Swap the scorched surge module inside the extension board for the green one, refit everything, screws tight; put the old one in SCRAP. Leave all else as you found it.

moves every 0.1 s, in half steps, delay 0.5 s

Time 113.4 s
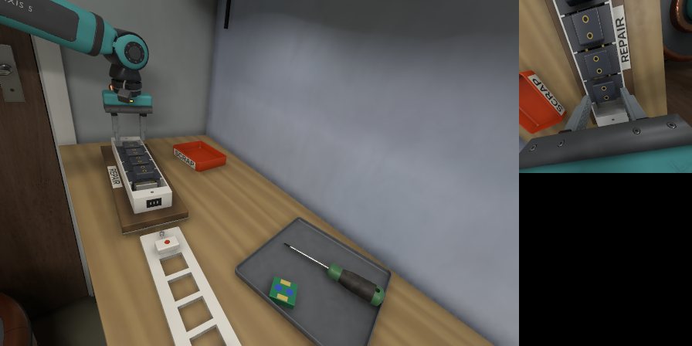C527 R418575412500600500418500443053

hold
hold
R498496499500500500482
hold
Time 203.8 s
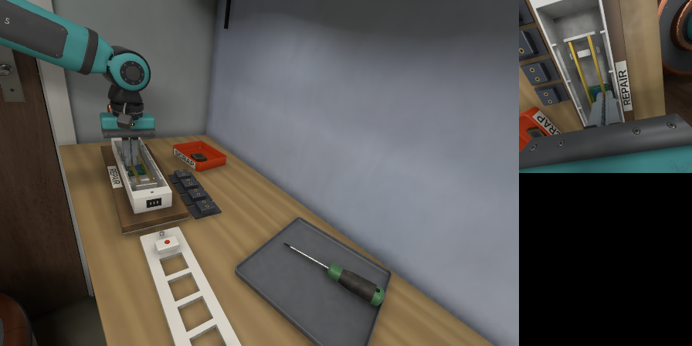C527 R427583391500600500418500443003

R500516497
R498516499
R498518499
hold
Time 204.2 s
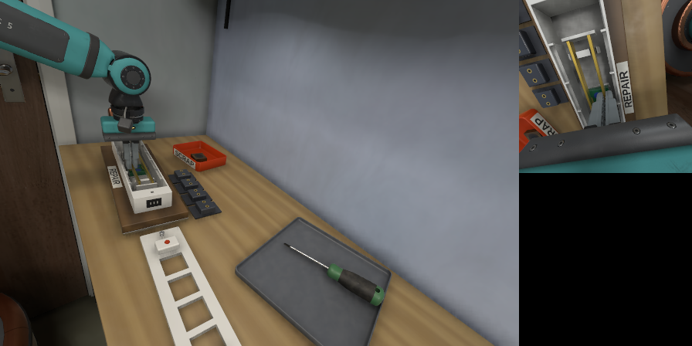C527 R428585391500600500418500443003

hold
R498510499
R500502497
hold
R500500497
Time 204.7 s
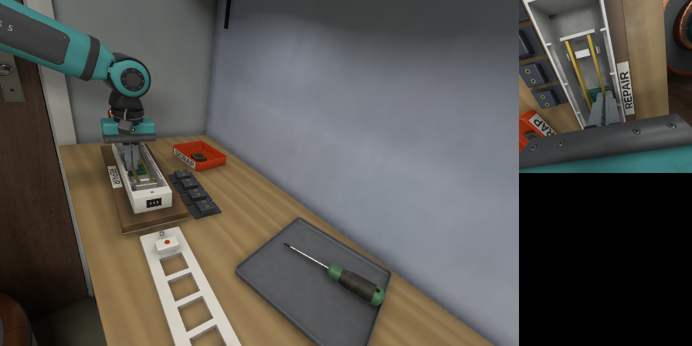C527 R428586391500600500418500443003

hold
hold
R498498499
hold
hold
hold
R500498497500500500510
R500498497500500500506
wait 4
R498486499
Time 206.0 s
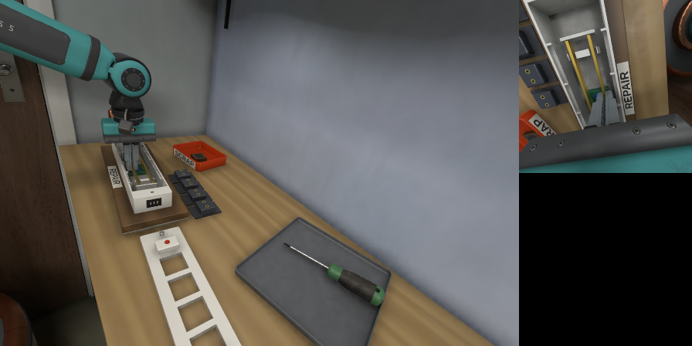C527 R428586391500600500418500443003

R498476499
R498460499
R497454498
R498462499
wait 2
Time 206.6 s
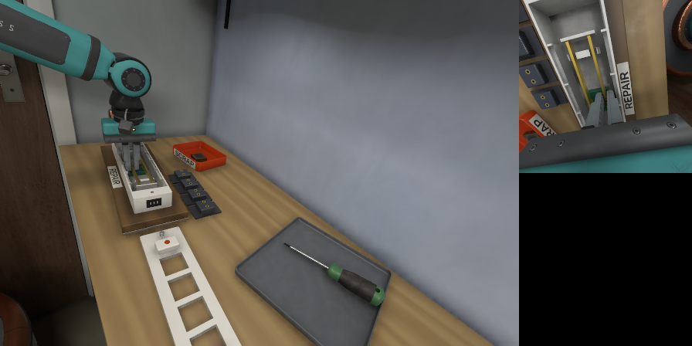C527 R428585391500600500418500443008

hold
R498496499
hold
hold
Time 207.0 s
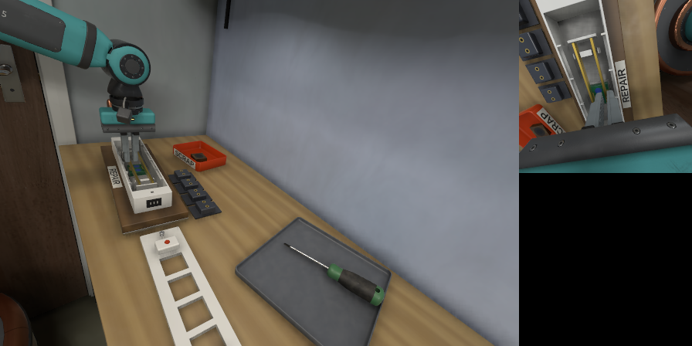C527 R428579391500600500418500443008

R509488494501500498540
R524478490500500500540
R557472481500500500540
R588476471500500500521
R615486461
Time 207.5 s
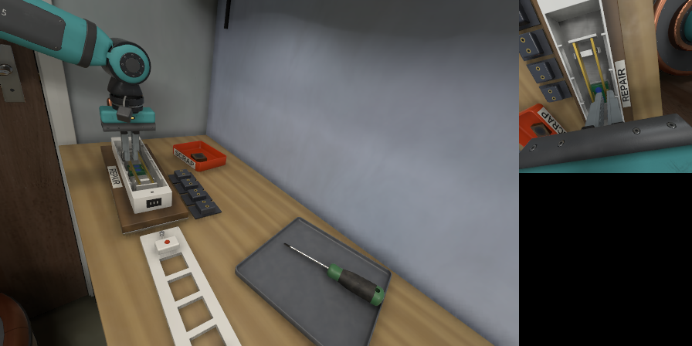C527 R428579391500600500418500443008

R630492457
R636496456
R639498455
R639504455
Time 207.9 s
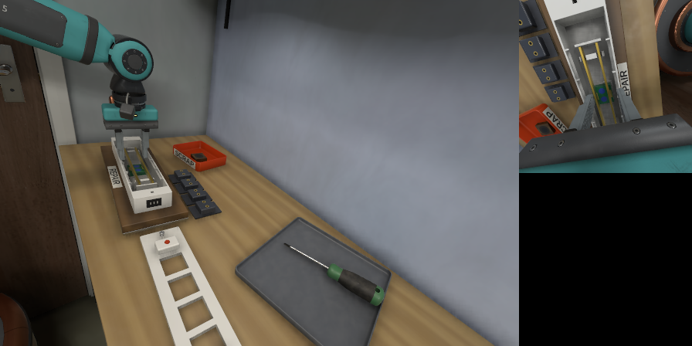C527 R431576390500600500418500443049

R634514455
R618534460
R593554468
R558562480
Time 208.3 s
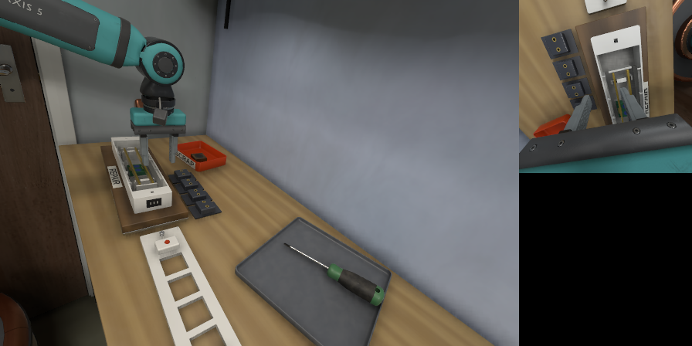C527 R451575384500600500418500443052

R530556489
R511536495
hold
R498504499
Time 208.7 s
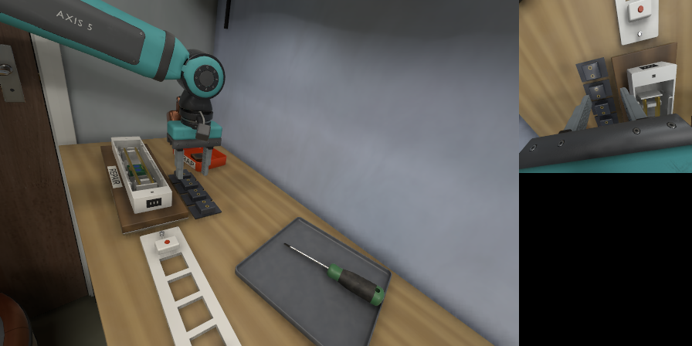C527 R473577377500600500418500443052

hold
hold
hold
hold
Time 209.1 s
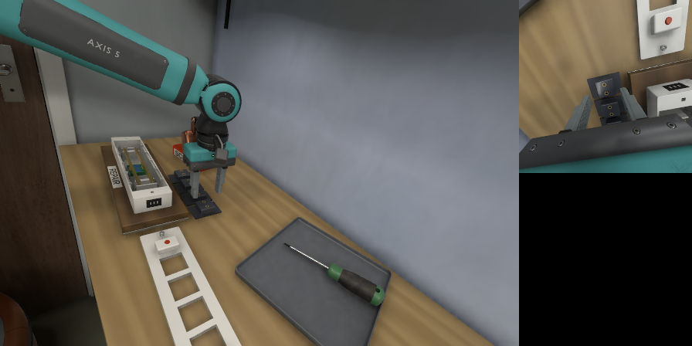C527 R480586374500600500418500443052

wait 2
R500516500
R500532500
R500544500
R497544500
R497534500
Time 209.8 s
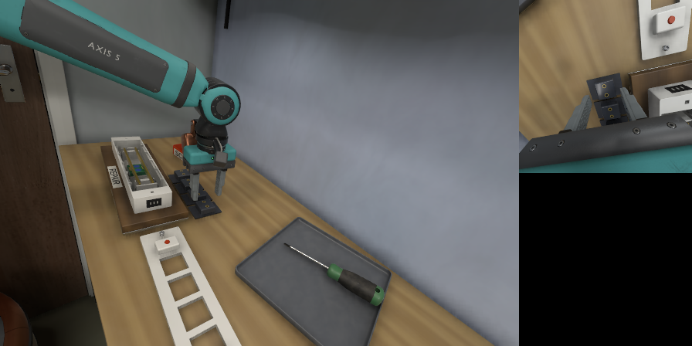C527 R480587374500600500418500443052

R498526499
R498514499
hold
R498500499
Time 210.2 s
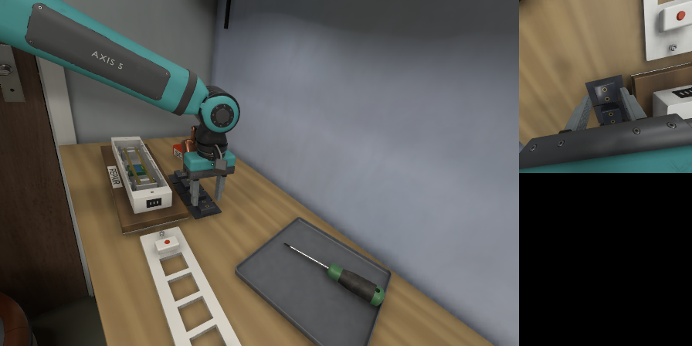C527 R481592374500600500418500443052

hold
hold
R498498499500500500482
hold
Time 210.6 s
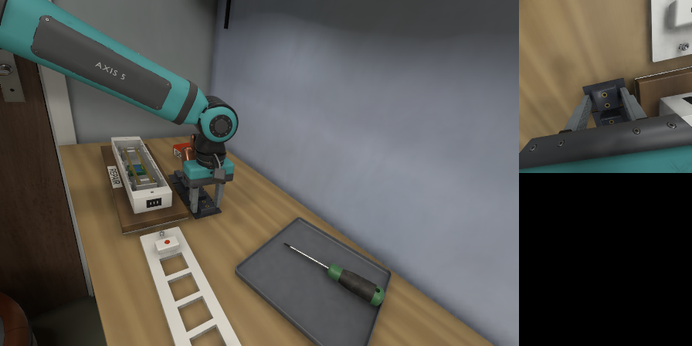C527 R481597375500600500418500443052

hold
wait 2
R498498499500500500494
hold
hold
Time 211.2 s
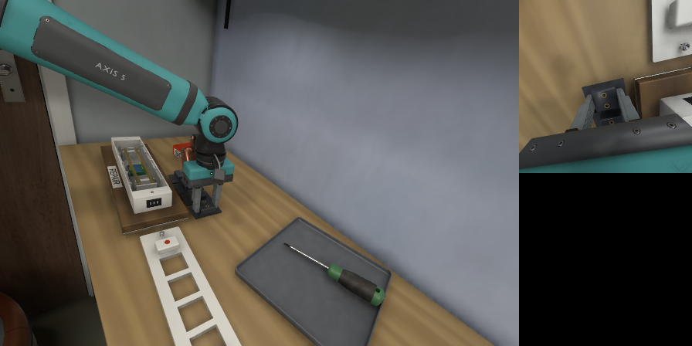C527 R481597375500600500418500443039

R498492499
R498482499
R498466499
R498450499
R497430500
R490414500
R472402502
R448400505
R418418509
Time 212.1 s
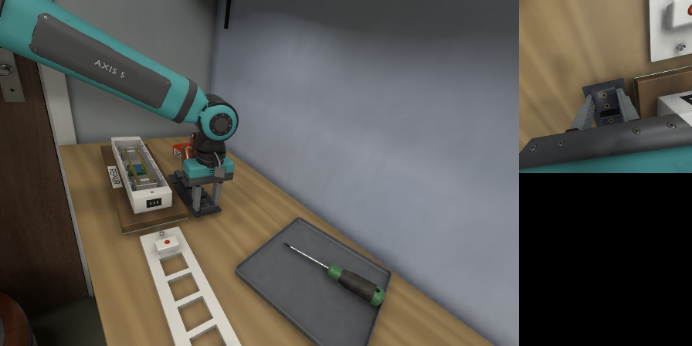C527 R480595374500600500418500443039

R394442512
R380468514
R374486512
R376498513
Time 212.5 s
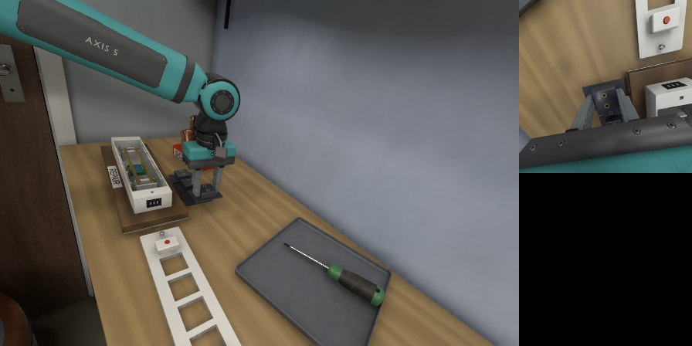C527 R479583375500600500418500443039

R382506513
R403516510
R428522506
R459528503
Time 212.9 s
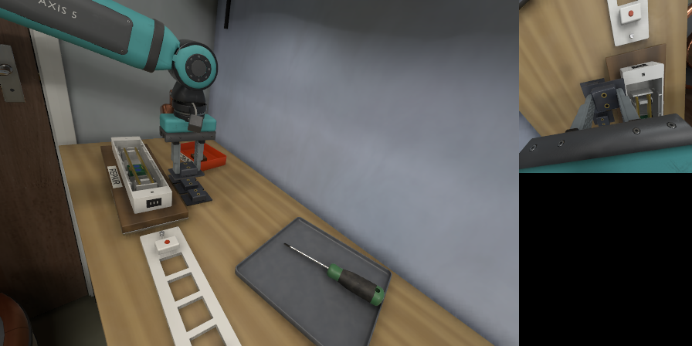C527 R465572377501600500418500443039

R480526501
R493520500
R498512499
R498506499
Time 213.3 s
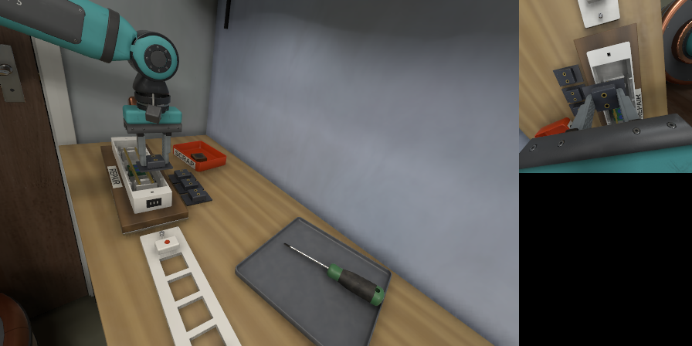C527 R445572379501600500418500443039

hold
hold
hold
hold
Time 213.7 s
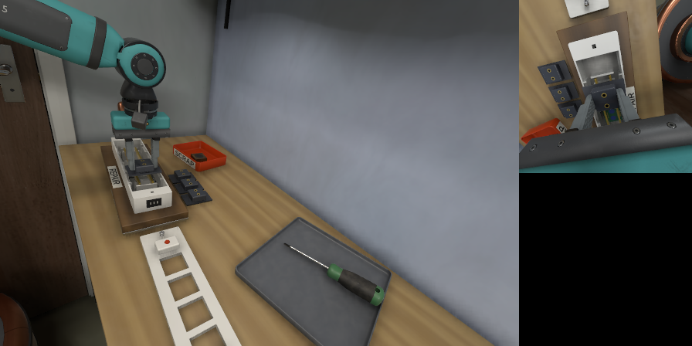C527 R440577379500600500418500443039

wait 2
R498504499
R498510499
R500514497
R500512497
R500508497
R498506499
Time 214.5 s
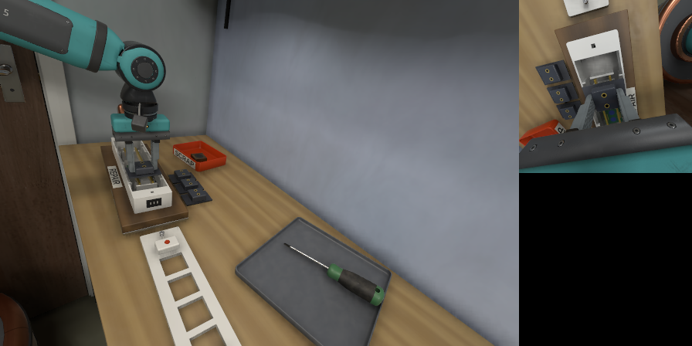C527 R440578379500600500418500443039

hold
hold
hold
R498500499500500500514
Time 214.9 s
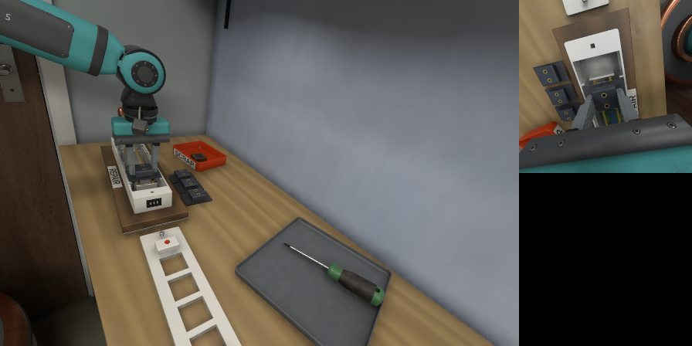C527 R440580379500600500418500443039

hold
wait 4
R498498499
hold
hold
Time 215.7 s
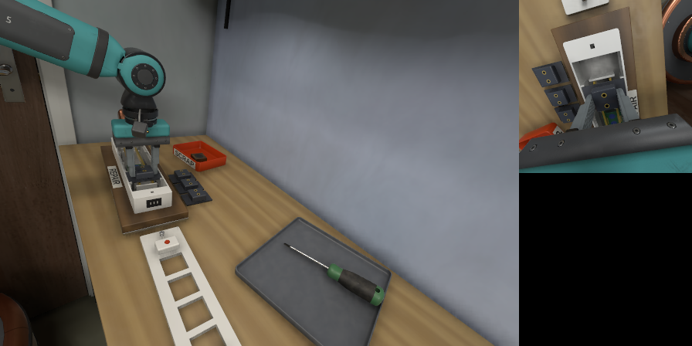C527 R440581379500600500418500443039

hold
R498492499
R498486499
R498472499
R503460500
R522450503
R549446510
R585458518
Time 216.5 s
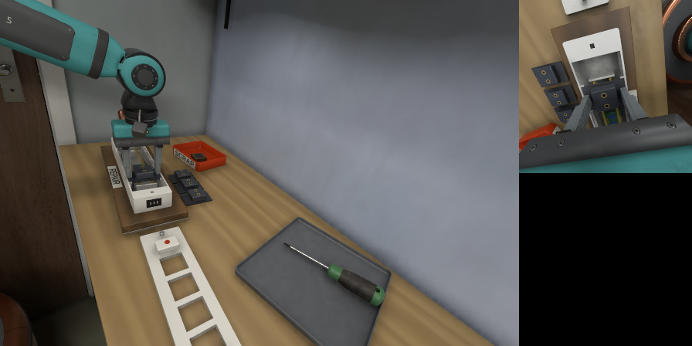C527 R440581379500600500418500443053

R614474526
R629502529
R627526527
R603556520
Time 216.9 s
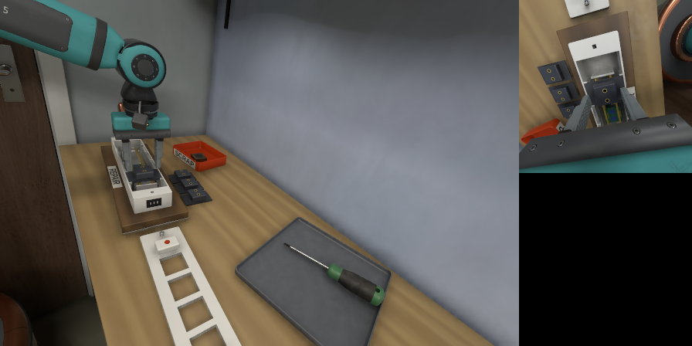C527 R441576379500600500418500443053

R573576514
R540578506
R518564503
R504538501
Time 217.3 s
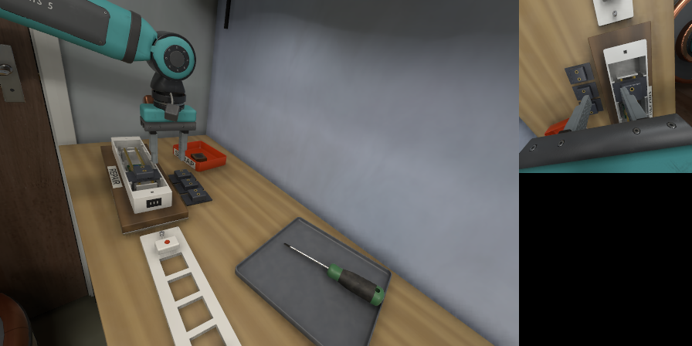C527 R457571383500600500418500443053

R500518500
hold
hold
hold
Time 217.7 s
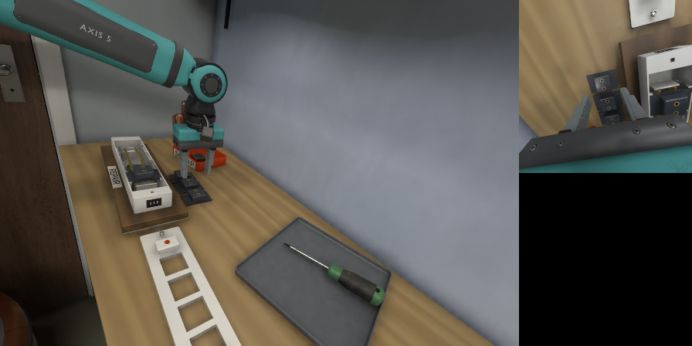C527 R472582386500600500418500443053

hold
hold
hold
R498514499
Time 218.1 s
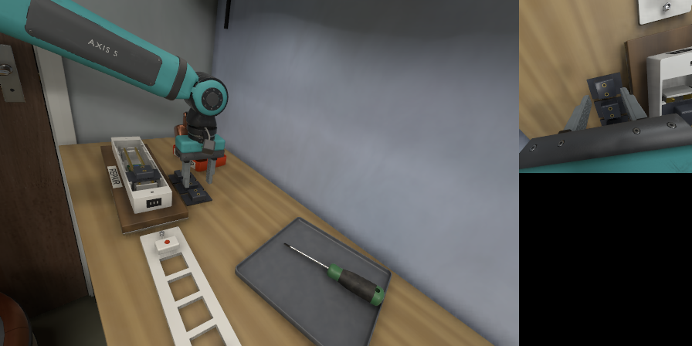C527 R472587386500600500418500443053

R498532499
R498546499
R497544498
R498534499
R498524499
R498516499
hold
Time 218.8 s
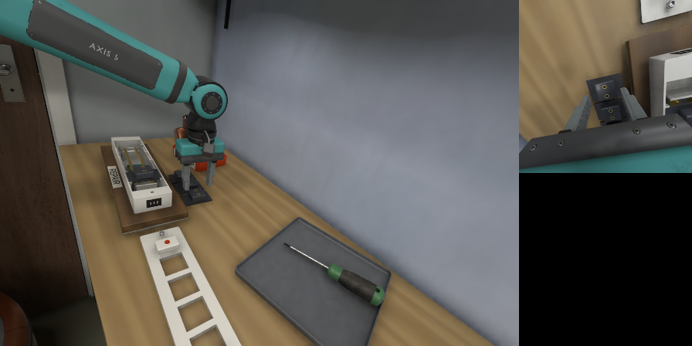C527 R472590386500600500418500443053

hold
hold
hold
R500496497500500500481
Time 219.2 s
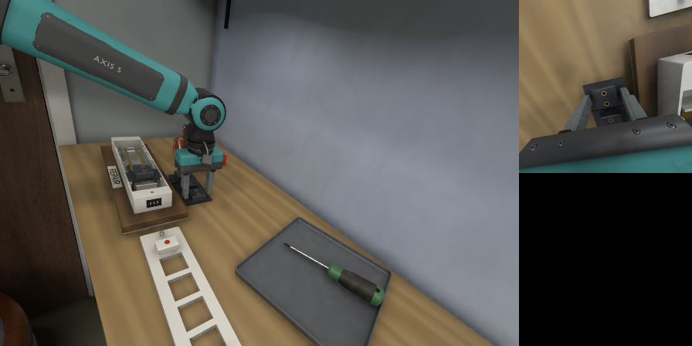C527 R472595386500600500418500443053

hold
hold
hold
hold
R498498499500500500494
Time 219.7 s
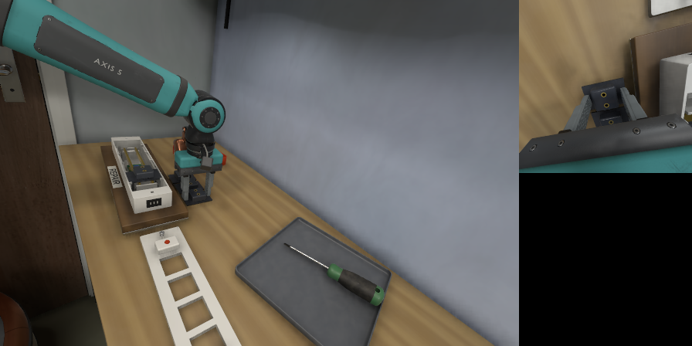C527 R472597386500600500418500443051

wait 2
R498492499
R500482500
R500466500
R498450499
R497428498
R491408499
R477394501
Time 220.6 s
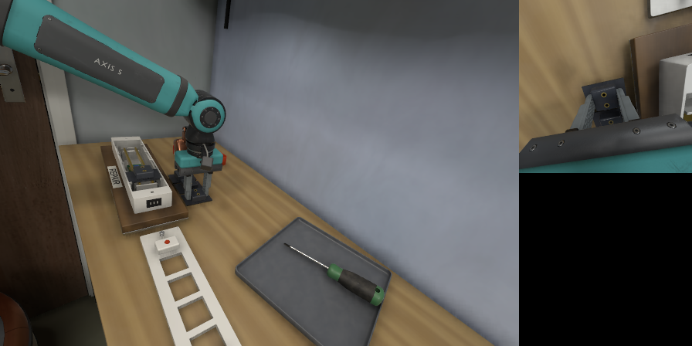C527 R472596386500600500418500443039

R454390502
R423408505
R397430508
R378462510
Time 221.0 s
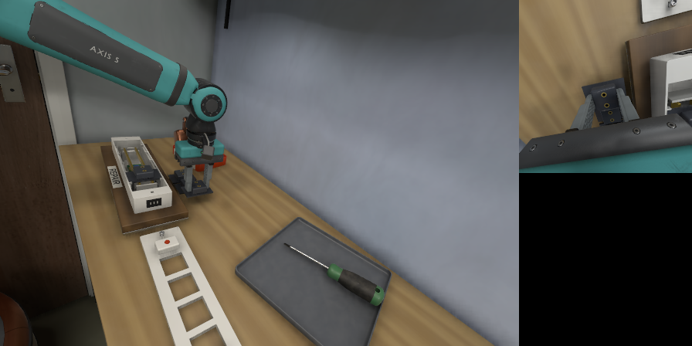C527 R472588386500600500418500443039

R370482512
R368502511502500501500
R376512511
R402526507
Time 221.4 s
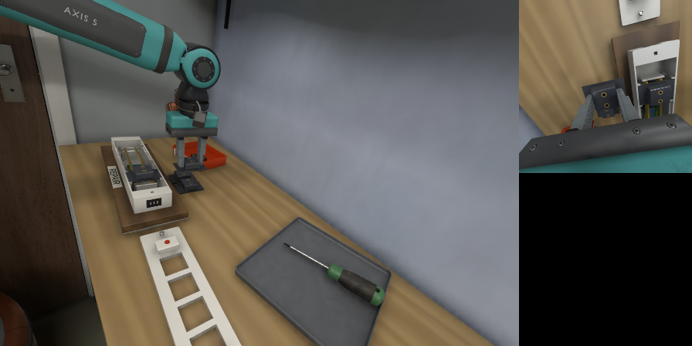C527 R464572387500600500418500443039

R433536505
R464538502
R484534499
R494522498
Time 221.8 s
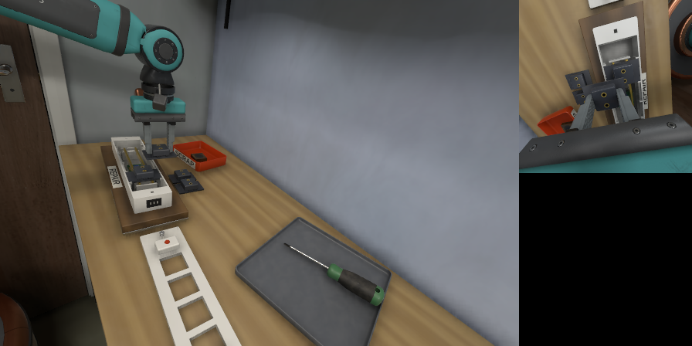C527 R446569389501600500418500443039

R498514499
hold
hold
hold
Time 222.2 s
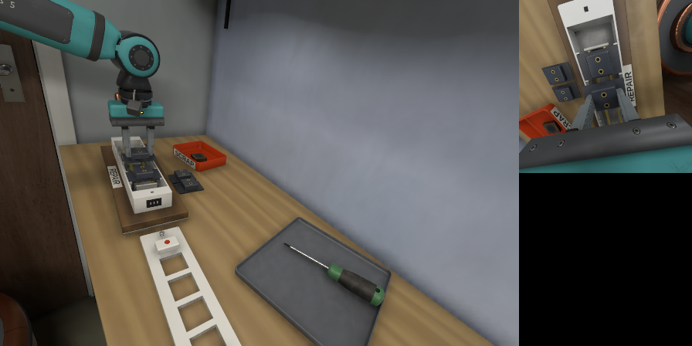C527 R433575390500600500418500443039

hold
hold
hold
hold
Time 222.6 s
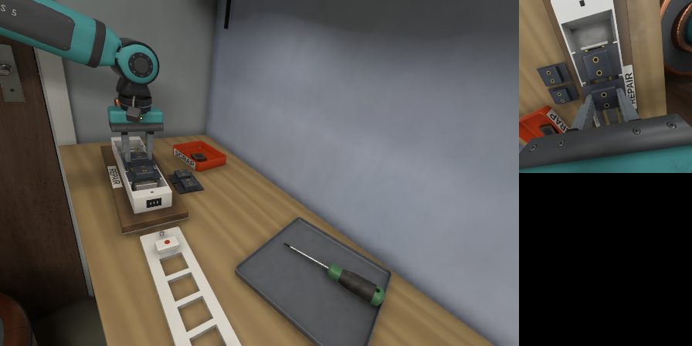C527 R433578390500600500418500443039

R498504499
R497510501
R497514501
R497512501
R498510499
hold
R498506499
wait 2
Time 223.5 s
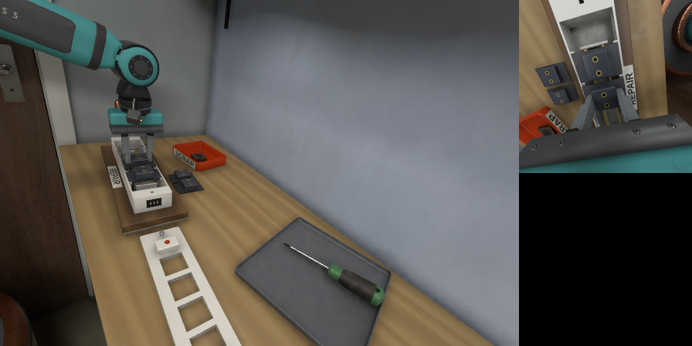C527 R433579390500600500418500443039

hold
R498498499500500500514
hold
hold
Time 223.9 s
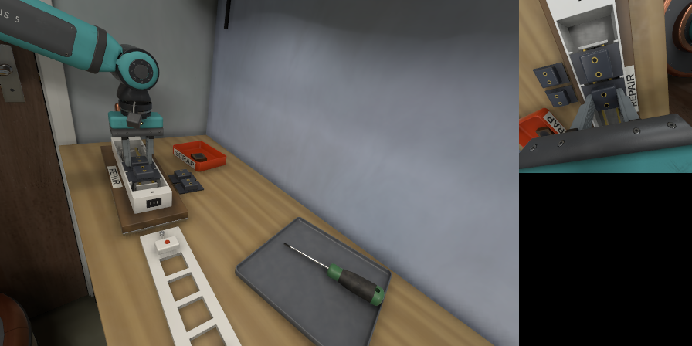C527 R433581390500600500418500443039

hold
hold
hold
R498492499
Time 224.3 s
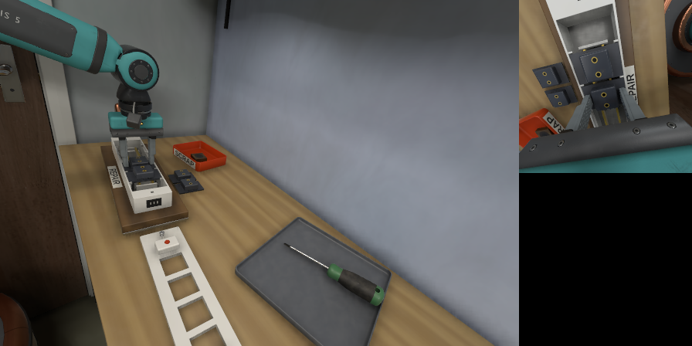C527 R433581390500600500418500443053

R498486499
R498472499
R503460500
R522450503
R546448510
R584458519
R613476527
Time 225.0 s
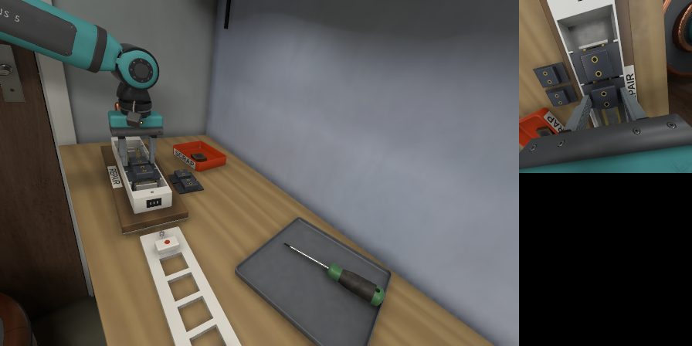C527 R433580390500600500418500443053

R628502530
R626526529
R600556524
R572574516
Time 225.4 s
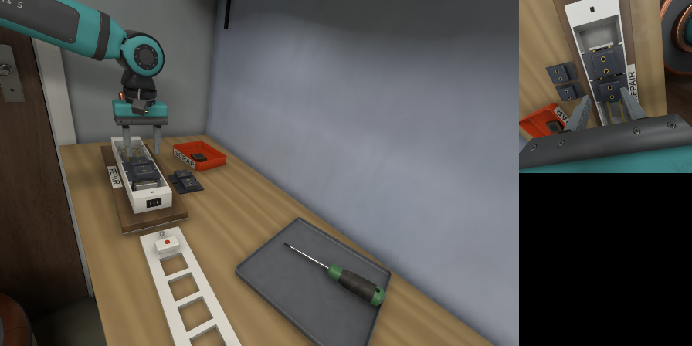C527 R437573391500600500418500443053

R539576507
R518564503
R504538501
R498518499
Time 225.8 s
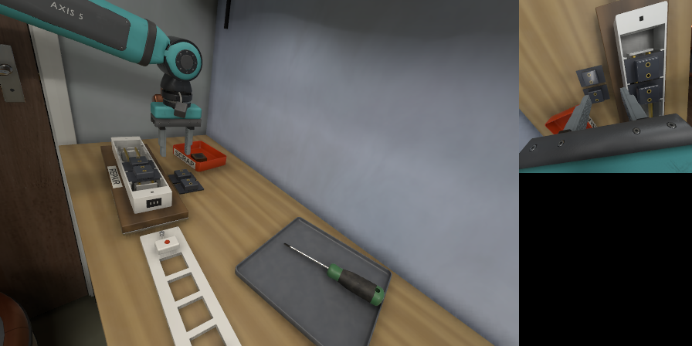C527 R457573397500600500418500443053

hold
hold
hold
hold
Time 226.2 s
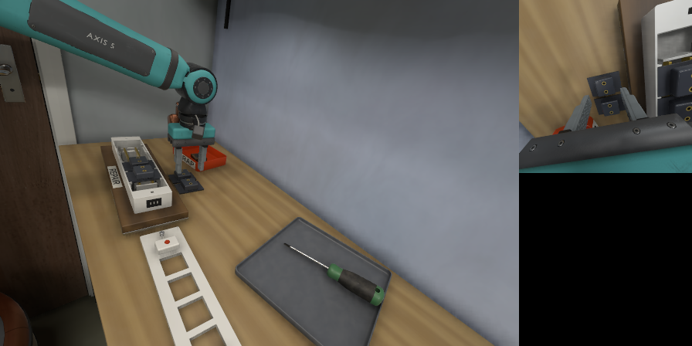C527 R464585398500600500418500443053

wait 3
R501516498
R501534498
R501546498
R498544499
R498534499
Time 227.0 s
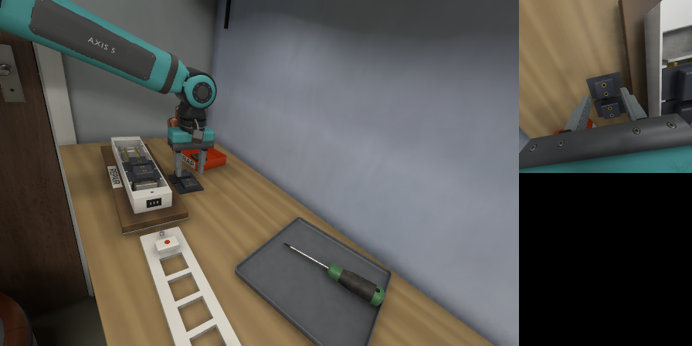C527 R464587398500600500418500443053

R498526499
hold
hold
hold
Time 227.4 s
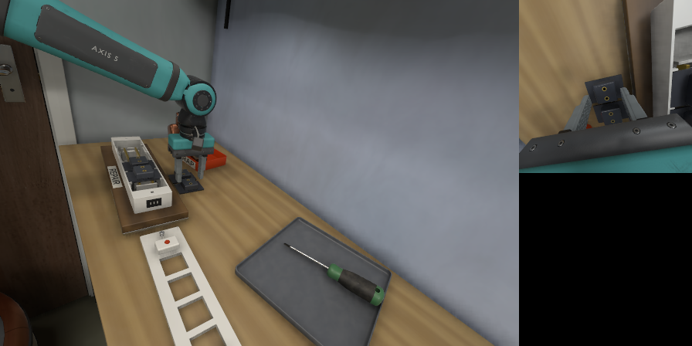C527 R464592398500600500418500443053

hold
R498498499500500500481
hold
hold
